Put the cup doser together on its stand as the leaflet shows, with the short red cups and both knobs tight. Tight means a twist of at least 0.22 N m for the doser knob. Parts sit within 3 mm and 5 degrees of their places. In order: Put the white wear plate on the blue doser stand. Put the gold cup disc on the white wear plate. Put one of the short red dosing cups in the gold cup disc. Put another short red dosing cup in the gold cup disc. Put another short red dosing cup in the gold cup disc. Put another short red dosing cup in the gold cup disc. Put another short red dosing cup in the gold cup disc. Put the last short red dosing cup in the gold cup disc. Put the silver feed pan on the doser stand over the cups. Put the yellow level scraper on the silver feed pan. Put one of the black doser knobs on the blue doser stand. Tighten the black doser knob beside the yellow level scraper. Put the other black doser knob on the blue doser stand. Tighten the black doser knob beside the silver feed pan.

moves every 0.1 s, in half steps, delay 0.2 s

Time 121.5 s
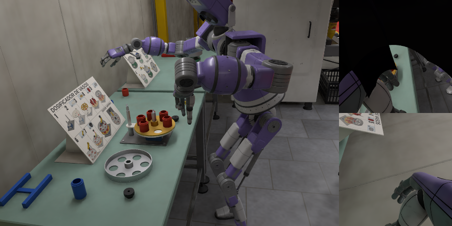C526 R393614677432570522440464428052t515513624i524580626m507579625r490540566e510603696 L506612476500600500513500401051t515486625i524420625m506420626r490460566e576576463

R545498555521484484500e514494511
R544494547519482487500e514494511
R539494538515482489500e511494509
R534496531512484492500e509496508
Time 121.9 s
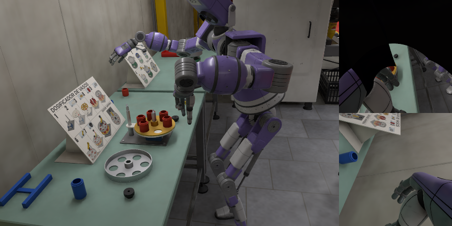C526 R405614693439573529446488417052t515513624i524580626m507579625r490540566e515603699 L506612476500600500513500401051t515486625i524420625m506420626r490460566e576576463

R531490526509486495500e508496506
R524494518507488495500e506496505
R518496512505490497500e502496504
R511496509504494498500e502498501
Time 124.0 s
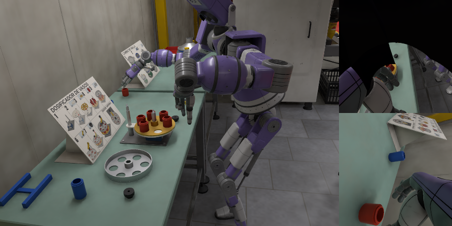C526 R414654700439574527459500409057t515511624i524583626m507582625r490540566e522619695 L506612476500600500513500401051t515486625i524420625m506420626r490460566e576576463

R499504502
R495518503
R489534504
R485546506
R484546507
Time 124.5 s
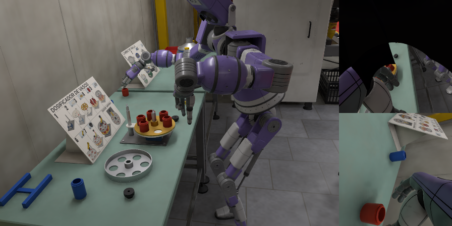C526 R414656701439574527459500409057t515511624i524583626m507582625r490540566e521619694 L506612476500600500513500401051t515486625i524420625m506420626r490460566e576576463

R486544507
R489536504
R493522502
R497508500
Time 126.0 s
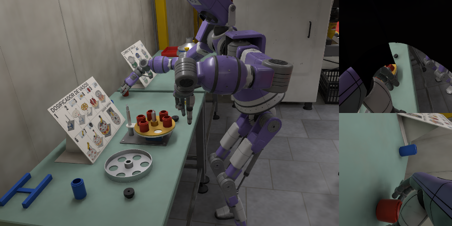C526 R410668703439574527459500409057t515511624i524583626m507582625r490540566e514621688 L506612476500600500513500401051t515486625i524420625m506420626r490460566e576576463

Rt500504500i500495500m500495500
Rt500504500i500494500m500495500
Rt500504500i500494500m500495500
Rt500499500i500499500m500495500
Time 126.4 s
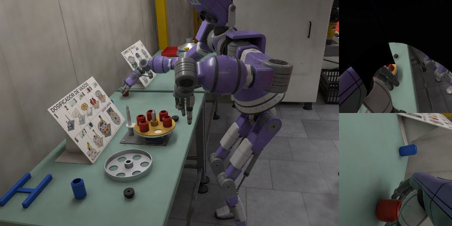C526 R410668703439574527459500409045t515517625i524577626m507576625r490540566e514621688 L506612476500600500513500401051t515486625i524420625m506420626r490460566e576576463

Rt501504499i499498499m500499499
Rt501509498i499496499m500498499r500500498
Rt501514498i499494499m500497499r500500497
R500482500
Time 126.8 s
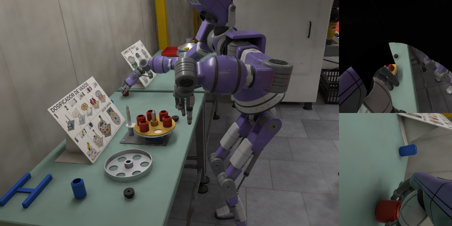C526 R410668703439574527459500409042t515517625i524574626m507572625r490540566e514621688 L506612476500600500513500401051t515486625i524420625m506420626r490460566e576576463

R500452500i500493499m499495499r500500497
R508430484500498500500m499494498r500500497
R520430451500494500500
R531444422500490500500i499493499r500500497
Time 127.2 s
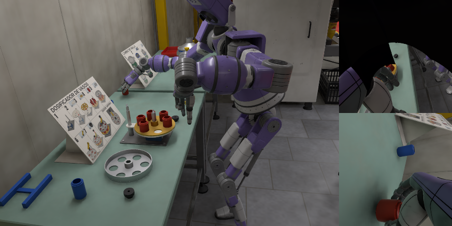C526 R410664703439574527459500409039t515519624i524574625m507573625r490540563e515620689 L506612476500600500513500401051t515486625i524420625m506420626r490460566e576576463

R538460404500488500500
R541472397500486500500
R541474394498486499500m500495499r500501498e531500516
R543474395497486500500
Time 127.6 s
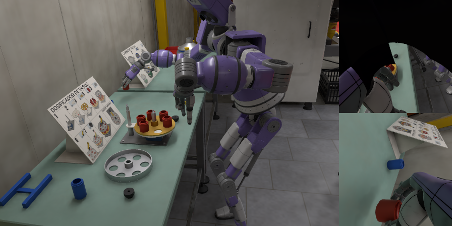C526 R414653691438574525463501407039t515519624i524573625m506573625r490540559e524620695 L506612476500600500513500401051t515486625i524420625m506420626r490460566e576576463

R543474395497484500500
R541474397500484500500t500512498r500501499
R539474397500486500500
R540474395498486499500
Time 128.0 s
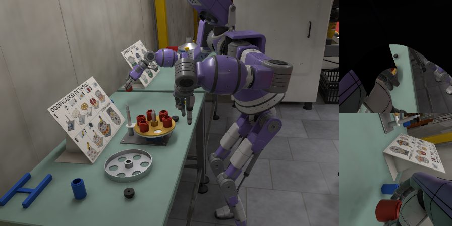C526 R423647669436574519472500404039t515519624i524573626m506573625r490541557e530620697 L506612476500600500513500401051t515486625i524420625m506420626r490460566e576576463

R541474394498486499500r500501499
R540474398500486500500
R541474397499486502500e479522472
R540474398497486500500e474524466
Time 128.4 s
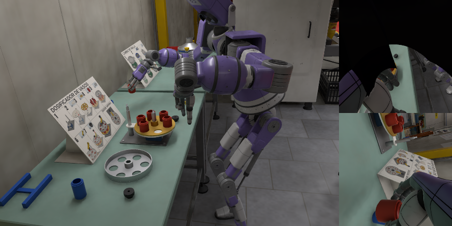C526 R432641645434575512483501401039t514519624i524573626m506573625r490542556e529622696 L506612476500600500513500401051t515486625i524420625m506420626r490460566e576576463

R540474398498486499500e467524462
R541474397500486500500e460522457
R541474397500486500500e457522449
R540472398500486500500
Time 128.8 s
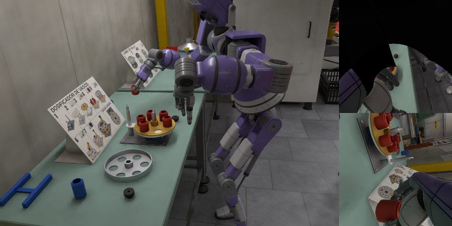C526 R441636623433574505493500400039t514519624i524573626m506573625r490543556e523626689 L506612476500600500513500401051t515486625i524420625m506420626r490460566e576576463

R541474397498486499500
R541474397498486499500
R541474397498486499500
R540474398500486500500
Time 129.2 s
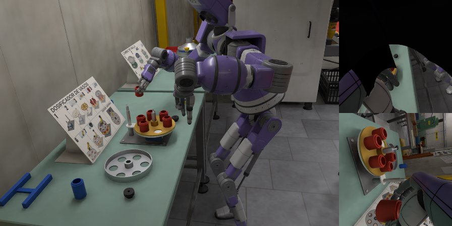C526 R449630601433574498503500400039t514519624i524573626m506573625r490543556e514630678 L506612476500600500513500401051t515486625i524420625m506420626r490460566e576576463

R540474398500486500500e456508412
R541472397500486500500
R541474397498486499500
R540474398498486499500
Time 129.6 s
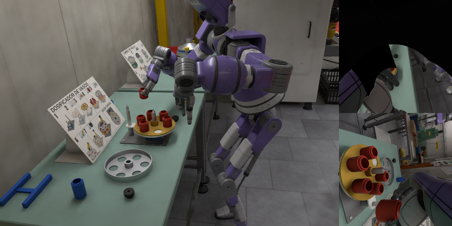C526 R458625579434574492512500401039t514519624i524573626m506573625r490543556e503632661 L506612476500600500513500401051t515486625i524420625m506420626r490460566e576576463

R540474398500486500500e465478417
R541480397499486502500e457458433
R541494397499484502500e463456444
R535526414498484499500e489486457
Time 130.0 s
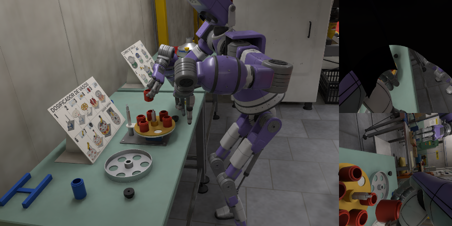C526 R466620557435575486522500402039t514519624i524573626m506573625r490543556e496630642 L506612476500600500513500401051t515486625i524420625m506420626r490460566e576576463

R523566444498486499500e519522487
R512586473498488499500
R502576494
R500552503498496499500
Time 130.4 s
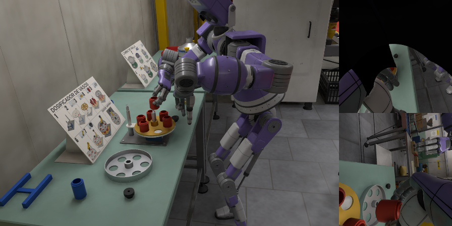C526 R473622540437575480531500405039t514519624i524573626m506573625r490543556e492626633 L506612476500600500513500401051t515486625i524420625m506420626r490460566e576576463

R500526503
R500508500500498500500
R500500500
hold
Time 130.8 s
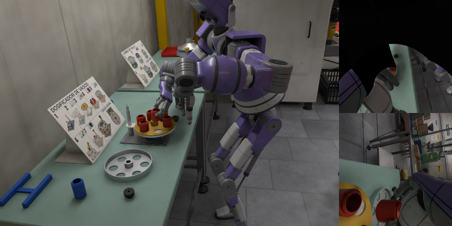C526 R474636538438575476535500406039t514519624i524573626m506573625r490543556e497631637 L506612476500600500513500401051t515486625i524420625m506420626r490460566e576576463

R500512500
R498536499500500497500
R497554497
R498560499500500497500
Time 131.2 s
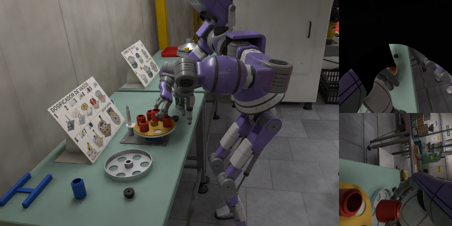C526 R474637538438575476536500407039t514519624i524573626m506573625r490543556e497631637 L506612476500600500513500401051t515486625i524420625m506420626r490460566e576576463

R500550500
R502536501
R502522501
R500516500
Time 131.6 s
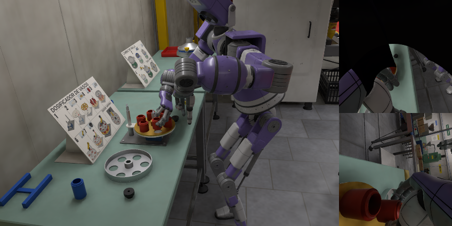C526 R473648538439576476536499407039t514519624i524573626m506573625r490543556e501635640 L506612476500600500513500401051t515486625i524420625m506420626r490460566e576576463

R500512500
R500506500
hold
hold
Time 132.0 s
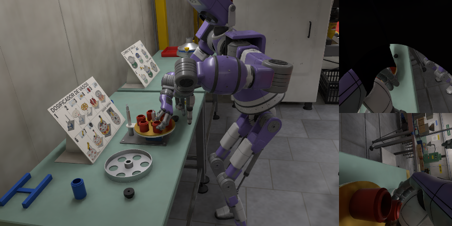C526 R473652538439576476536499407039t514519624i524573626m506573625r490543556e503636641 L506612476500600500513500401051t515486625i524420625m506420626r490460566e576576463

Rt501506499i500497499m500497499
R500500500t501500500i500500501m500499500
R500498500t500499500i500501500m500501500
Rt500499500i500502500m500502500
Rt500498500i500502500m500503500
Rt500497500i500503500m500503500
Rt501496500i500505500m500505500r500499504
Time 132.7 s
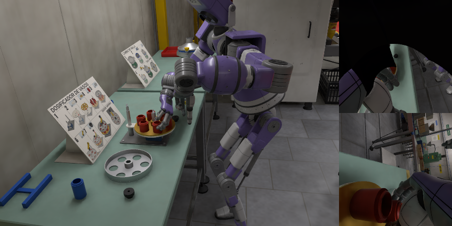C526 R473652538439576476536499407044t514517624i524575626m506575625r490543556e502636641 L506612476500600500513500401051t515486625i524420625m506420626r490460566e576576463

Rt501498500r500499505
Rt501499500i500502500m500502500r500499505
Rr500499505
R498498499r500499505
Rr500499504
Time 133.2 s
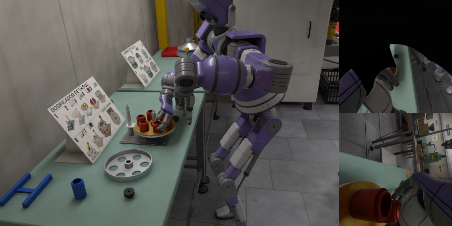C526 R473652538439576476536499407051t515514624i524580626m506580625r490542560e502636641 L506612476500600500513500401051t515486625i524420625m506420626r490460566e576576463

R498500499
hold
hold
hold
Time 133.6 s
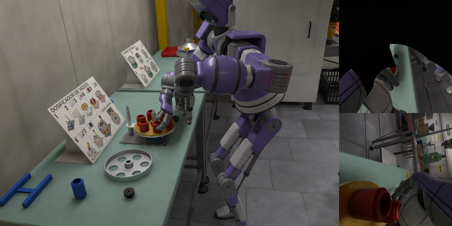C526 R473651538439576476536499407051t515514624i524580626m506580625r490540566e502636640 L506612476500600500513500401051t515486625i524420625m506420626r490460566e576576463

R500468500 L476514506499500504500t500501500i500499500m500499500
R500434500 L452528515499502507500
R500408500501502498500 L430542522500502510500
R499400507502502494500 L417550528500500513500
R502414541505504488500 L412552528499500514500
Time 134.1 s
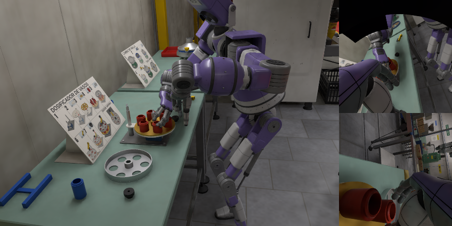C526 R473645538439576476536499407051t515514624i524580626m506580625r490540566e500634639 L501615478497600500512500401052t515487625i524420625m506419626r490460566e573576463

R505436579506506484500 L410552530497500516500
R504464605505506481500 L410552530497500516500e438504503
R505476613505506481500 L410552530497500516500
R505484616505506481500 L409552528497502516500
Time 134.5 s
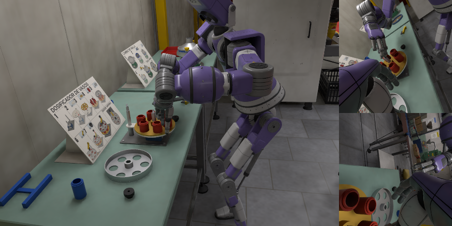C526 R474628546444580479533499406051t515514624i524580626m506580625r490540566e493627640 L483626483489599499511500401053t515487625i524419625m506419626r490460566e560577463

R507486614505506481500 L412554528497502516500
R507486614505506481500e524488590 L412554528497500516500
R505486616507506482500 L412556528499500514500
R505486616507506482500 L417562528499500514500
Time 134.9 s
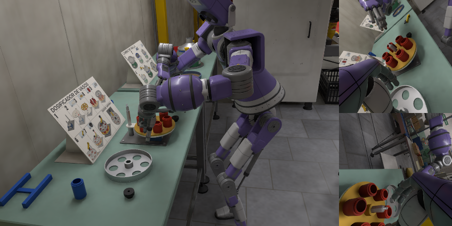C526 R476623570454587484529497404051t515514624i524580626m506580625r490540566e495624658 L464637489479598498510500401053t515487625i524419625m506419626r490460566e545580465

R505488616505508481500 L428566524499500514500
R505486616505508481500 L457564514498500512500e465526520
R506486619505506481500 L481556505498500509500e483520512
R507486614505506481500 L496530499
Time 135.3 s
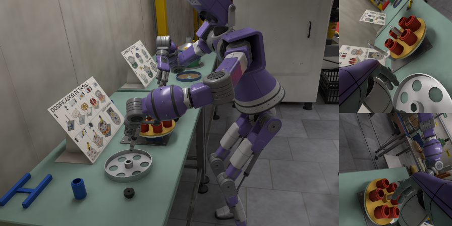C526 R478620593465593488525497403051t515514624i524580626m506580625r490540566e502620677 L447649495470595497510500400053t515487625i524419625m506419626r490460566e531586471

R507488614505506481500e564462574 L501514498
R506486619505506481500e567458566
R505486616507506479500
R506486619508506481500
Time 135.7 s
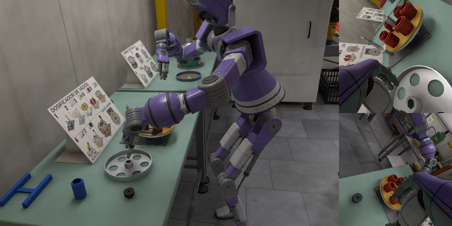C526 R480617618476597493520497402051t515514624i524580626m506580625r490540566e515612695 L445657496466594497510500400053t515487625i524419625m506419626r490460566e529589472

R504486618507506482500
R504488615507506482500
R506488606506506484500
R506490590504506485500e532468518
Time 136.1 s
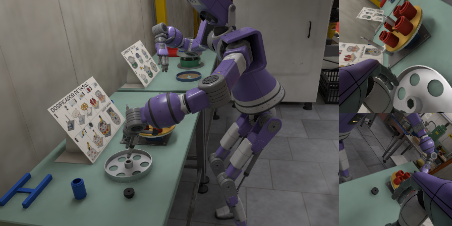C526 R482614642489599497516499401051t515514624i524580626m506580625r490540566e529603706 L445657496466594497510500400053t515487625i524419625m506419626r490460566e529589472

R502492569505504488500e526464519
R501496537504502493500e514474511
R500500516
hold
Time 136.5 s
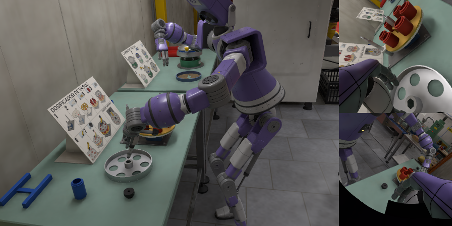C526 R483612660499600499513499401051t515514624i524580626m506580625r490540566e536598710 L445657496466594497510500400053t515487625i524419625m506419626r490460566e529589472

hold
L497520500
L494540501
L492554501502500501500
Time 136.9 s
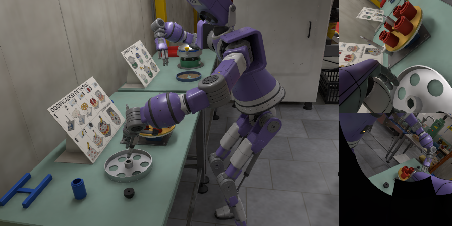C526 R483612662500600500512500401051t515514624i524580626m506580625r490540566e536597710 L445657496466594497510500400053t515487625i524419625m506419626r490460566e529589472

L490552500
L493550499
L493540499
L496526499
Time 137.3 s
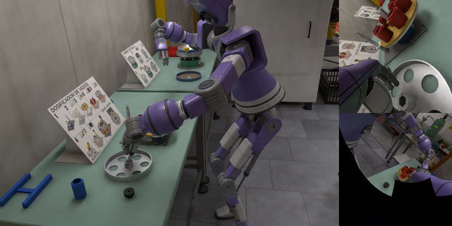C526 R483612662500600500512500401051t515514624i524580626m506580625r490540566e536597710 L443666496466594497510501400053t515487625i524419625m506419626r490460566e526594475

hold
hold
hold
hold
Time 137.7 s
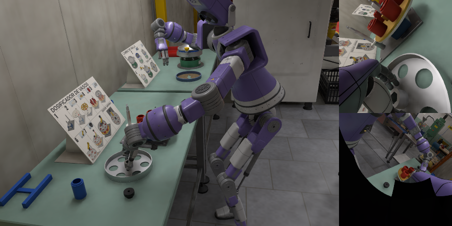C526 R483612662500600500512500401051t515514624i524580626m506580625r490540566e536597710 L442672496466594497510501400053t515487625i524419625m506419626r490460566e524597477

Lt500497500i500503500m500503500
Lt500495500i500505500m500505500
Lt500495500m500505500
Lt500495500i500505500m500506500
Lt500496500i500505500m500506500
Lt500496500i500505500m500506500
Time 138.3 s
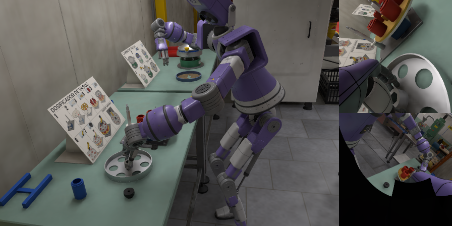C526 R483612662500600500512500401051t515514624i524580626m506580625r490540566e536597710 L442672496466594497510501400044t515483625i524423625m506424626r490460566e524597477

Lt500496500i500505500m500506500
Lt500495500i500505500m500506500
Lt500495500i500505500m500506500
Lt500499500i500506500m500501500
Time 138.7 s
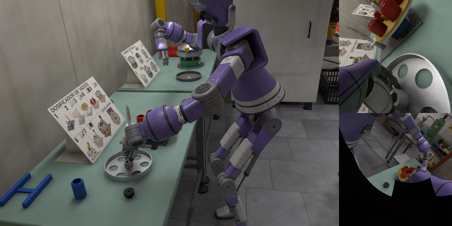C526 R483612662500600500512500401051t515514624i524580626m506580625r490540566e536597710 L442672496466594497510501400032t515478625i524429626m506432626r490460566e524597477

Li500506500
Lt500497499i500501500m500503499
Lt501485496i499505498m500508497r500500499
Lt502473492i498511496m500513495r500500497
L500500500t503467488i498516495m499517493
L502490501r500500497
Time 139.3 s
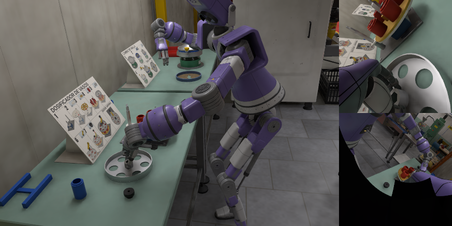C526 R483612662500600500512500401051t515514624i524580626m506580625r490540566e536597710 L442672496466594497510501400028t515476625i524433626m506434626r490460566e524597477

L502476501r500500497
L498448499e509468486
L499424502t502469489r500500497e512456482
L502400504500502500500e517452480
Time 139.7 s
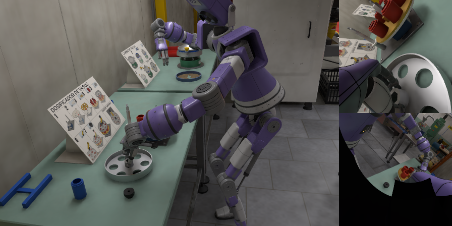C526 R483612662500600500512500401051t515514624i524580626m506580625r490540566e536597710 L442669495466594497510500401025t516475624i524434625m506434626r490460561e525596476

L509394515500506500500r500499497e519452480
L519402539500508500500e521456481
L532422568500512500500e521464484
L538434589500514500500r500499498e524470486
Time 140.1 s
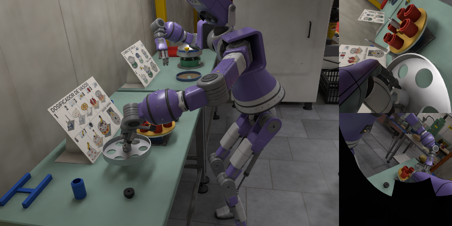C526 R483612662500600500512500401051t515514624i524580626m506580625r490540566e536597710 L443652497465594497508500400025t516475624i524434625m506434626r490459559e528587472

L542444594500514500500e512476492
R500500500 L543448593501514498500e509480495
L543448595503514500500e501480498
L543448595500514500500
